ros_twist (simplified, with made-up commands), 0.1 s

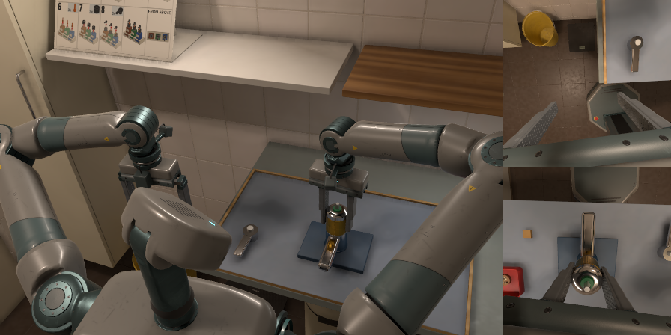R 531 -179 111, 0 0 -100, 21 98 0, 53. L 401 227 175, 0 0 -100, 0 -100 0, 128. Camera -311 -288 965, 73 28 -62, 29 -95 -8

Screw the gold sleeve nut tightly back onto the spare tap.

right_twist: {linear: {x: 0.000, y: 0.000, z: 0.000}, angular: {x: 0.00, y: 0.00, z: 0.00}}
right_gripper: {position: 0.067}
left_twist: {linear: {x: 0.000, y: 0.000, z: 0.000}, angular: {x: 0.00, y: 0.00, z: 0.00}}
left_gripper: {position: 0.128}
